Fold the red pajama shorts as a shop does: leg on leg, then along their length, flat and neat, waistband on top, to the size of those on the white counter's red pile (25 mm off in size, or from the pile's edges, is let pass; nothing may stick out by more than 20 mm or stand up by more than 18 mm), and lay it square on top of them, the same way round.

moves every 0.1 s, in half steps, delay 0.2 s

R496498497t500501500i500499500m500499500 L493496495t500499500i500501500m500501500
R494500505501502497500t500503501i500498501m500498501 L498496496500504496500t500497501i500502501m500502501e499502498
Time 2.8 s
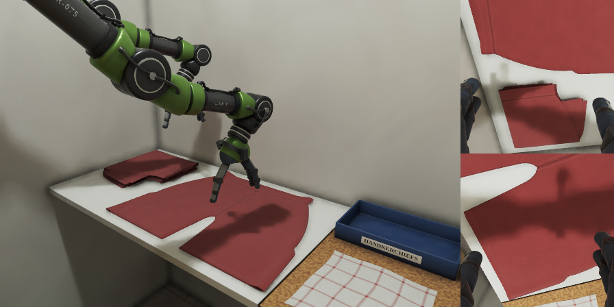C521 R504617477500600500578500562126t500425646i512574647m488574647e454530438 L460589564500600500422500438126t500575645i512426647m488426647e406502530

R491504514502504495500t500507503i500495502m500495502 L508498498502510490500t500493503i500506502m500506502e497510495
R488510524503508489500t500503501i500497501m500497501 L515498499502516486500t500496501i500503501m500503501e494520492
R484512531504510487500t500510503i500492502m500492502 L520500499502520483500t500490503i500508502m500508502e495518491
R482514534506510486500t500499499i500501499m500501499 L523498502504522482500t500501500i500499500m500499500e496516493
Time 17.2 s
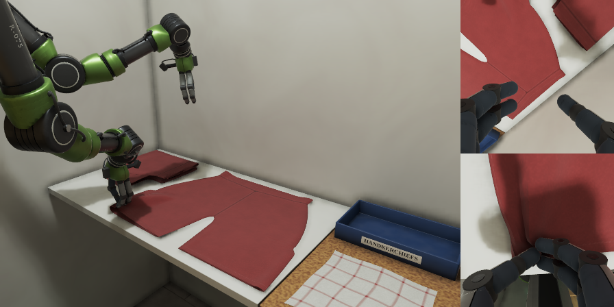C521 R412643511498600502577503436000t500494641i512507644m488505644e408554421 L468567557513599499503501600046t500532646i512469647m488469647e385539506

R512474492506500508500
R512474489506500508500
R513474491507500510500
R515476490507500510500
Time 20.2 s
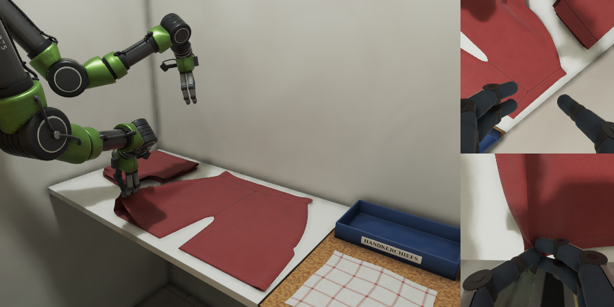C521 R418632508487598511576518437000t500495641i512507644m488505644e407554414 L469567557514599499503501600046t500532646i512469647m488469647e387542507

R467498524500488500500 L444498544500488500500 B500501476
R464498523500488500500 L445498546500488500500 B499501475
R465496525500488500500 L442498545500488500500 B499501475
R465498525500488500500 L442496545500486500500 B500502475
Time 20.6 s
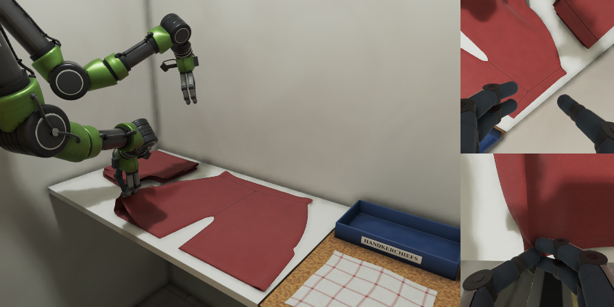C521 R418633508487598511575517437000t500495641i512507644m488505644e406553415 L469567557514599499503501600046t500532646i512469647m488469647e387544507

R465498525500486500500 L442498545500486500500 B500502475
R465498525501486502500 L445498546501486502500 B500501475
R467498524503488501500 L447500545501488502500 B500501476
R468498521502488499500 L448498543503488501500 B500501477
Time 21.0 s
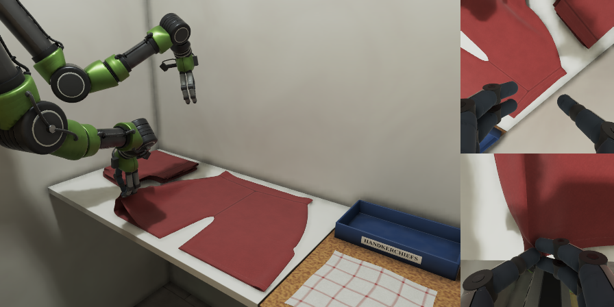C521 R418632508487599511575517437000t500495641i512507644m488505644e405552416 L469567557514599499503501600046t500532646i512469647m488469647e388546507

R469498523502488499500 L449498540502490499500 B500501478
R470498520500488500500 L449498540500490500500 B499501478
R470498520500490500500 L451496536500490500500 B499501479
R473498518500492500500 L457498534500490500500 B500501481
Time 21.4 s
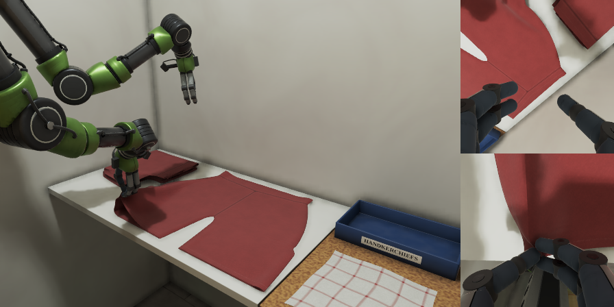C521 R418632508487598512576518437000t500495641i512507644m488505644e404550417 L469567557514599499503500600046t500532646i512469647m488469647e389547506

R475498517500492500500 L460498532500490500500 B500501483
R478498514500492500500 L465500529500492500500 B500501485
R480498515500492500500 L468498525500492500500 B500501486
R480498510500494500500 L470496520 B500501488
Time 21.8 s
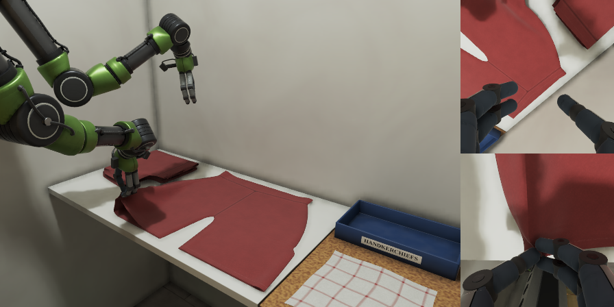C521 R418632508487598511576517437000t500495641i512507644m488505644e403549418 L469567557514599499503501600046t500532646i512469647m488469647e390548506

R484498508500494500500 L475496517503494501500 B500500490
R488498506 L478498514 B500500492
R491498505500496500500 L482498509500496500500 B500500494
R494498501 L489498505 B500501496
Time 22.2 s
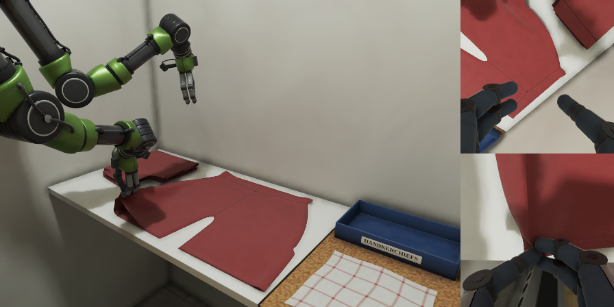C521 R417632509487598511576517437000t500495641i512507644m488505644e402548419 L469567557514599499503501600046t500532646i512469647m488469647e390549506

L493498504500498500500
hold
hold
hold
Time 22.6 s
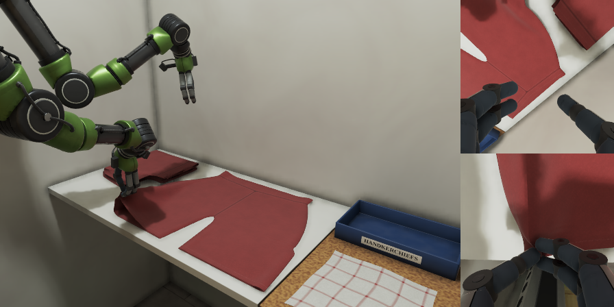C521 R417632509487598511576517437000t500495641i512507644m488505644e402547420 L468567558514599499503501600046t500532646i512469647m488469647e390549506

hold
R500496496501500502500 L504500503500496500500i500499500m500499500
R503494496504500503500 L511504508500492500500
R506492495505500504500 L519508515499488498500
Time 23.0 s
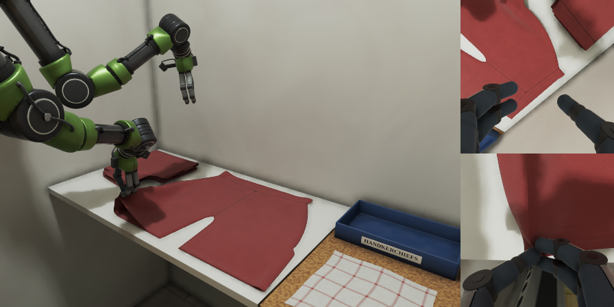C521 R417632509487598511576517438000t500495641i512507644m488505644e402547420 L468567558514599499502500600046t500532646i512469647m488469647e390550506

R508492494505500504500 L523510518499486498500t500501500i500499500m500499500
R509490491505500506500 L527512522497484499500
R507490492505500506500 L530512523497482499500i500499500m500499500
R509490491506500508500 L533514526497480499500t500501500
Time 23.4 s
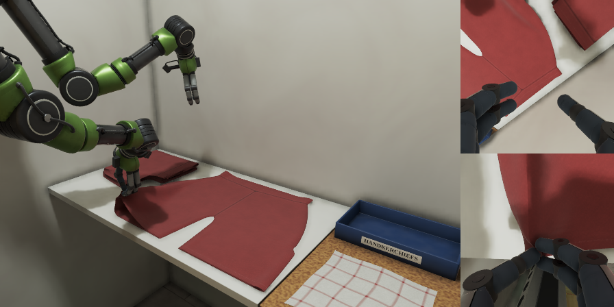C521 R418631508484598513576520438000t500495641i512507644m488505644e403547419 L471568561514599500496501600047t500533646i512468647m488468647e393548507

R511488490506500508500 L534514527499480498500t500501500i500498500m500498500
R511488490509500509500 L537516528499480498500
R511488490508500507500 L537518528499478498500t500502500
R511488490509500509500 L538518530499478498500
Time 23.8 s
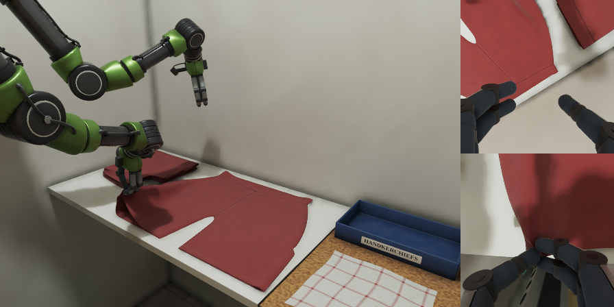C521 R420630507480597516575526439000t500495641i512507644m488505644e404548418 L477571566515599500485503599049t500534646i512467647m488467647e398545510

R512488489506500508500 L538516530499476498500i500499500m500499500
R511488490507500510500 L538516530497478499500
R512488489506500508500i500480490 L535516529497478499500t500501500i500498500m500498500
R511488490506500508500 L534514527497480499500
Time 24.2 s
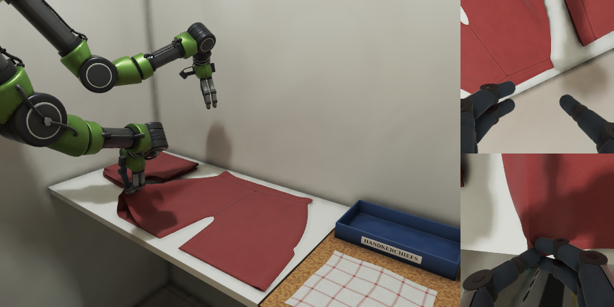C521 R422628506475595521573532440000t500495641i512507644m488505644e405548416 L483575571515599501472504596052t500535646i512466647m488466647e404540514

R509488491506500508500 L532514526499480498500t500501500
R509490491506500508500 L531512525499482498500t500501500
R507490492505500506500 L527512522499482498500
R507492492505500506500 L523510518499486498500
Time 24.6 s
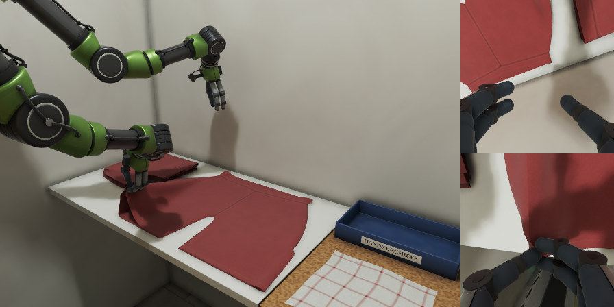C521 R424626505471593524571538441000t500495641i512507644m488505644e407548415 L489578576515599501461505592054t500536646i512465647m488465647e411534518

R505492493 L518506513499488498500
L511502508
L504500503500496500500
L500498500
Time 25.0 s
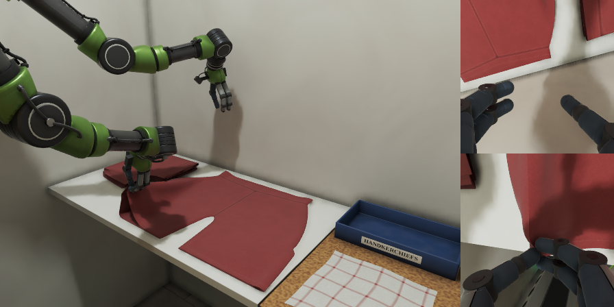C521 R425625504468591526570542442000t500495641i512507644m488505644e408548415 L494580580516599501453506588054t500536646i512465647m488465647e416528521

hold
hold
hold
hold
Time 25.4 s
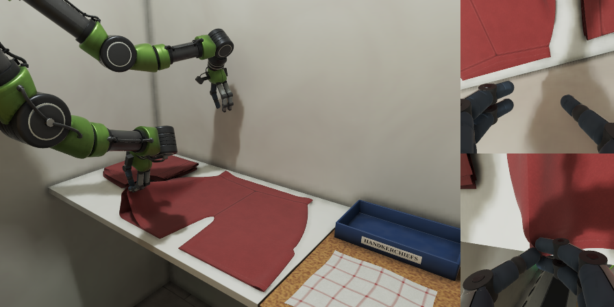C521 R425625504468591526570542442000t500495641i512507644m488505644e408548415 L494580580516599501453506588054t500536646i512465647m488465647e417527522

hold
L500496496
hold
hold
L498498496
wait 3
L498500496
Re502508499 L498506496e503504501
Re498516496 L498510496e503510501
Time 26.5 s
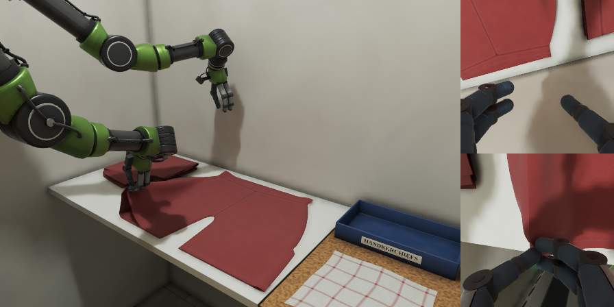C521 R425625504468591526570542442000t500495641i512507644m488505644e408548415 L494580580516599501453506588054t500536646i512465647m488465647e418527522

R498496496e497524495 L498516496e503518501
Re496528493 L498520496e503520501
Re496532493 L496526497e503524501
Re496538493 L496530497e503530501
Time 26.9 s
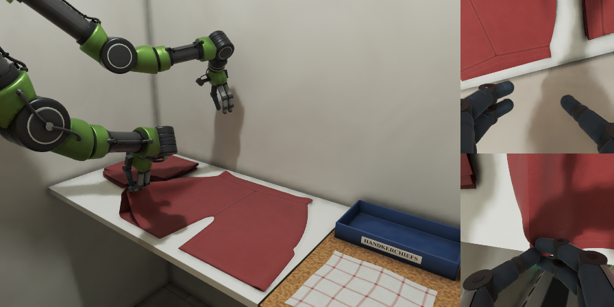C521 R425625504468591526570542442000t500495641i512507644m488505644e407550414 L494582580516599501453506588054t500536646i512465647m488465647e418528522

Re495542491 L496534497e504534503
Re495548491 L499538498e504538503
Re495550491 L499542498e504542503
Re496554493 L499546498e504546503
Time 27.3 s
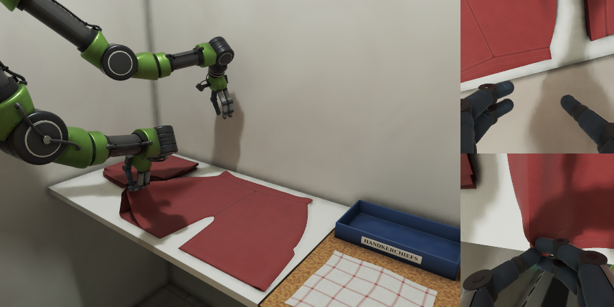C521 R425625504468591526570542442000t500495641i512507644m488505644e406556412 L494587580516599501453506588054t500536646i512465647m488465647e418534522

R499496498501500502500e496556493 L498548496e503548501
Re497556495 L498550496e503552501
Re498558496 L498552496e503552501
Re498558496 L498554496e503552501
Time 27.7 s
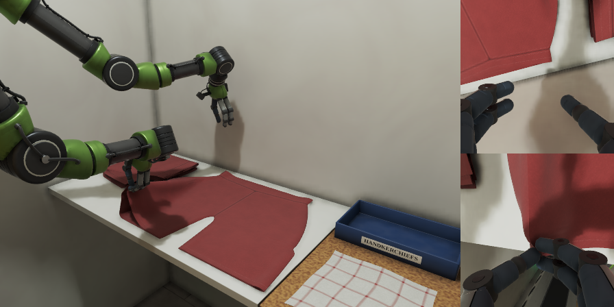C521 R425625504468591527570542442000t500495641i512507644m488505644e405565411 L494595580516599501453506588054t500536646i512465647m488465647e418541522

Re499556498 L496556497e503552501
Re500554500 L496558497e503552501
Re501554502 L496558497e503550501
Re501554502 L499558498e503550501
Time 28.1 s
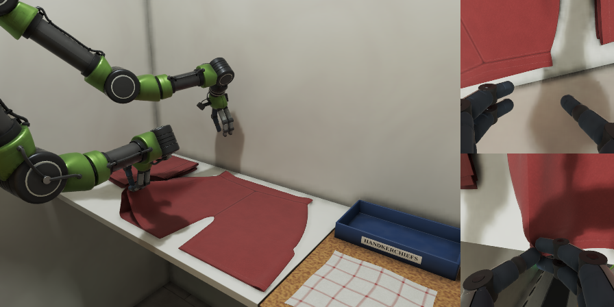C521 R425625504467591527570542442000t500495641i512507644m488505644e404575410 L494604580516599501453506588054t500536646i512465647m488465647e418551522

Re504554503 L499556498e503552501
Re505554504 L499554498e503552501
Re505554504 L498552496e503552501
Re505552506 L498550496e503552501
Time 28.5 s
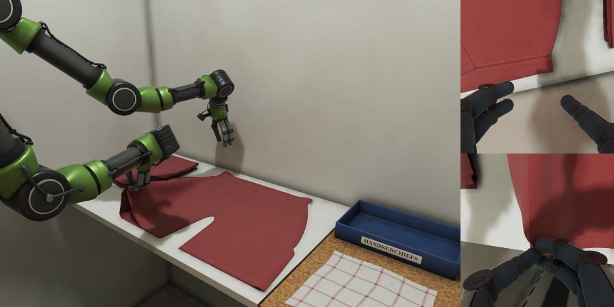C521 R425625504467591527570542442000t500495641i512507644m488505644e404584410 L494614580516599501453506588054t500536646i512465647m488465647e418560522

R497500499e505552506 L498548496e503552501
Re506552508 L498544496e503552501
Re506546508 L499540498e503546501
Re506540508 L499536498e503540501
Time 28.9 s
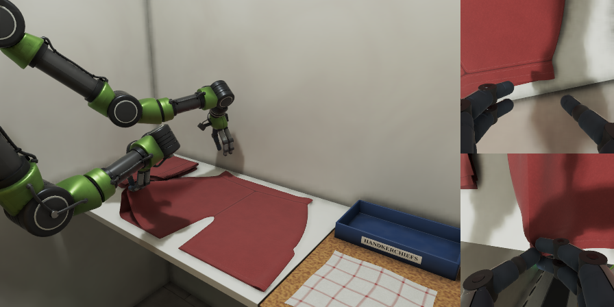C521 R425625504467591527570542442000t500495641i512507644m488505644e405593410 L494623580516599501453506588054t500536646i512465647m488465647e418569522

R498498496e505532506 L497532499e503532501
Re505526506 L496528497e503528501
Re505522506 L496524497e503522501
R499500498 L498520496e503518501
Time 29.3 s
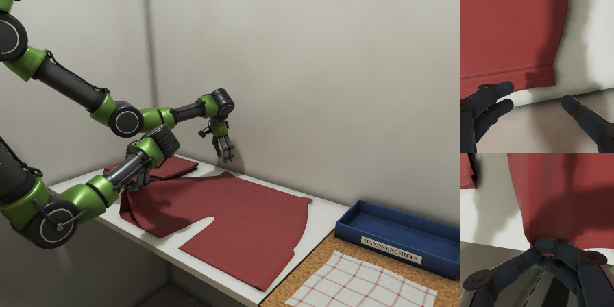C521 R425625504467591527570542442000t500495641i512507644m488505644e405601411 L495630580516599501453506588054t500536646i512465647m488465647e418577522

L499516498e503512501
L499510498
hold
hold
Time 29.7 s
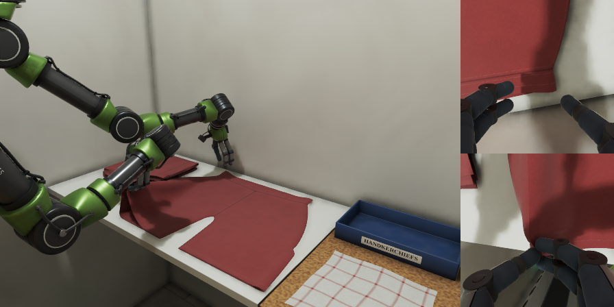C521 R425625504467591527570542442000t500495641i512507644m488505644e406604412 L494634580516599501453506588054t500536646i512465647m488465647e418581522

R498500496
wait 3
L498502496
L498506496
L496512497
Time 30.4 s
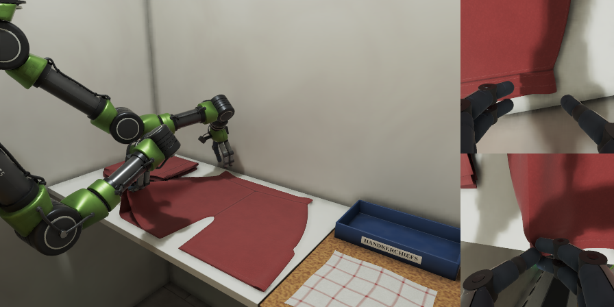C521 R425625504467591527570542442000t500495641i512507644m488505644e406604412 L494635580516599501453506588054t500536646i512465647m488465647e418581522

L497516499
L497520499
L497522499
L497522499
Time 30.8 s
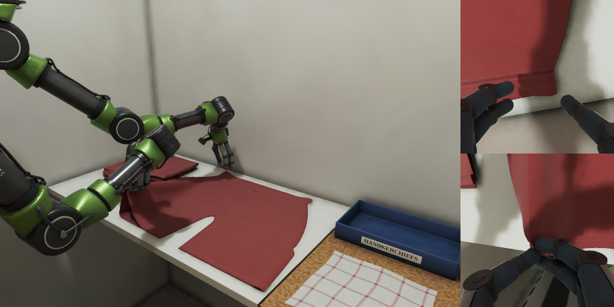C521 R425625504467591527570542442000t500495641i512507644m488505644e406604412 L494637580516599501453506588054t500536646i512465647m488465647e418581522

L497522499
L497524499
L497524499
L499524498
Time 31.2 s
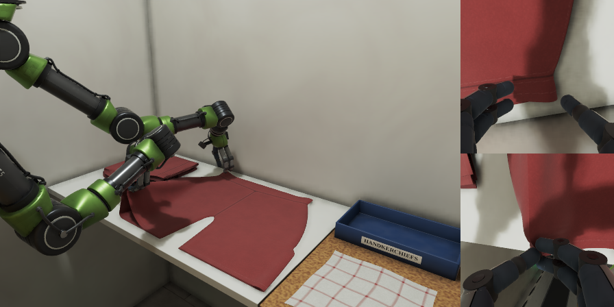C521 R425625504467591527570542442000t500495641i512507644m488505644e406604412 L494641580516599501453506588054t500536646i512465647m488465647e418581522

L499522498
L499520498
L497518499
L496516497
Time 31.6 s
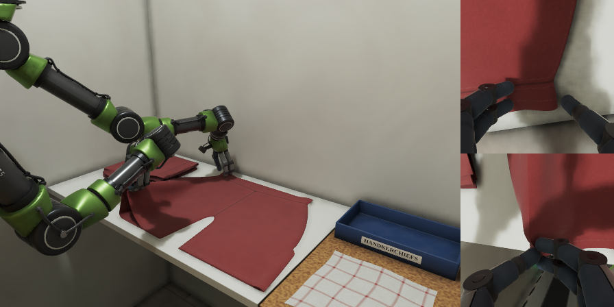C521 R425625504467591527570542442000t500495641i512507644m488505644e406604412 L494645580516599501453506588054t500536646i512465647m488465647e418581522

L496514497
hold
hold
Lt500501500
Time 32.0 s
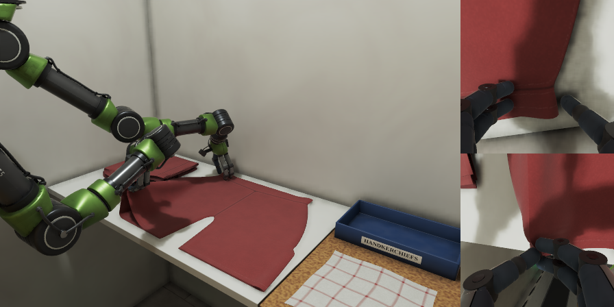C521 R425625504467591527570542442000t500495641i512507644m488505644e406604412 L494648581516599501452506588054t500536645i512465647m488465647e418580523

hold
L498504496499498498500
hold
hold
L496504497
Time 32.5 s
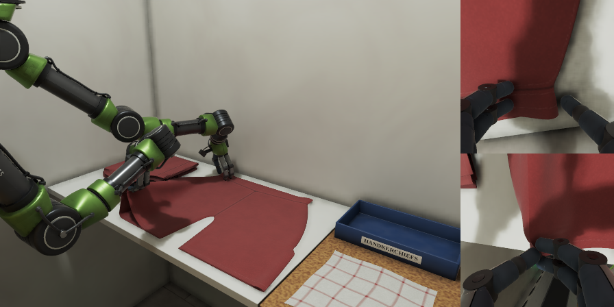C521 R425625504467591527570542442000t500495641i512507644m488505644e406604412 L494648581516599502452506588054t500536645i512465647m488465647e418580523

Lt500501501
L496504497497500499500t500502501
L496504497496500497500
L496504497495500496500
L496504497495500494500
L498506496495502494500t500500501i500501500m500501500
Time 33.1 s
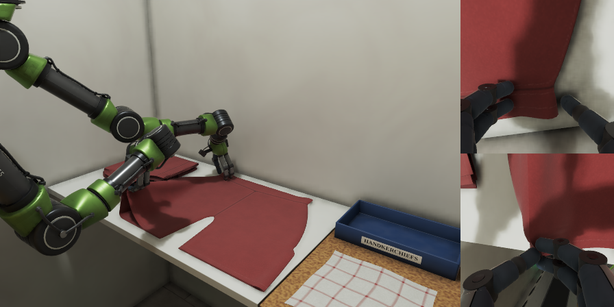C521 R425625504467591527570542442000t500495641i512507644m488505644e406604412 L494648581517599502452506587054t500536645i512465647m488465647e418581523

hold
L501508493t500497500i500503500m500503500
L500508491495500498500t500489498i500508499m500508499
L502508490t500480495i500515497m500515497
